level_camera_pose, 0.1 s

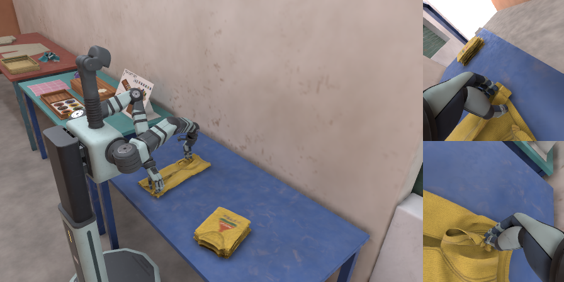R -124 1107 1679, 5 91 -41, -35 40 85, 0, tips 13 36 104, 19 43 106, 3 40 106, -11 39 102. L -278 1124 1403, -6 99 -11, -73 3 68, 34, tips 13 -16 105, 18 -63 105, 4 -63 105, -11 -63 102. Base. Camera 1151, 1 51 86, 100 -2 0
R469777670505591459465540585000t500500500i500500500m500500500r500500500 L430781601494599489427503568034t500500500i500500500m500500500r500500500 B500500500

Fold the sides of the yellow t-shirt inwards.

Rt507538474i495473484m501487492 L429781602490599493427497568034
